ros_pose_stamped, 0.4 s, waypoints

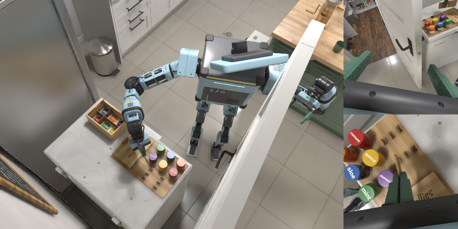R 519 -410 1017, 34 26 -91, 60 -80 0, 2. L 269 338 1285, 67 -55 -50, -74 -54 -39, 110. Base. Camera 1090 -185 2589, -48 -6 -88, -17 98 2
right_pose: {position: {x: 0.5188, y: -0.4101, z: 1.0168}, orientation: {x: -0.926, y: -0.308, z: -0.206, w: 0.069}}
right_gripper: {position: 0.0018}
left_pose: {position: {x: 0.2685, y: 0.3384, z: 1.2850}, orientation: {x: 0.724, y: -0.475, z: 0.498, w: 0.054}}
left_gripper: {position: 0.1100}
base: {forward: 0.0000, left: 0.0000, turn_left: 0.000}

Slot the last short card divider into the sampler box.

right_pose: {position: {x: 0.4432, y: -0.5195, z: 1.0136}, orientation: {x: -0.971, y: -0.094, z: -0.218, w: 0.020}}
right_gripper: {position: 0.0000}
base: {forward: -0.0001, left: -0.0001, turn_left: 0.000}
